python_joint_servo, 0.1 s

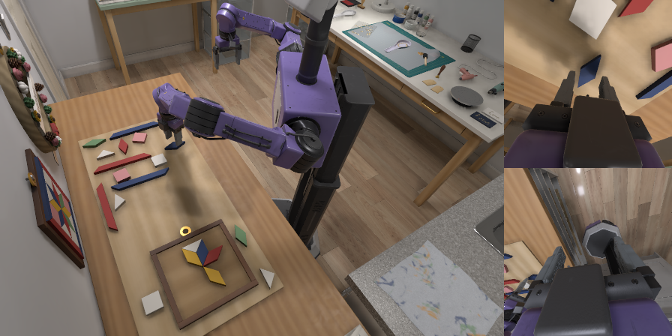R joints 143 104 58 132 36 146 -144, 330 -390 187, 0 0 -100, -88 -47 0, 94. L joints 111 1 53 77 -37 -74 136, 518 -24 56, 0 0 -100, 81 -58 0, 47. Torso joints 750. Base. Camera 247 828 934, -4 -64 -77, -100 -2 7
right.servo_j([2.489, 1.817, 1.007, 2.312, 0.630, 2.556, -2.514])
right.gripper.move(0.094)
left.servo_j([1.943, 0.022, 0.924, 1.347, -0.644, -1.288, 2.365])
left.gripper.move(0.047)
torso.move(0.750)
base.move(0.000, 0.000, 0.000)

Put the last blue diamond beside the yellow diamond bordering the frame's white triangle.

right.servo_j([2.489, 1.816, 1.006, 2.311, 0.631, 2.555, -2.514])
left.servo_j([1.916, 0.010, 0.908, 1.334, -0.664, -1.259, 2.357])
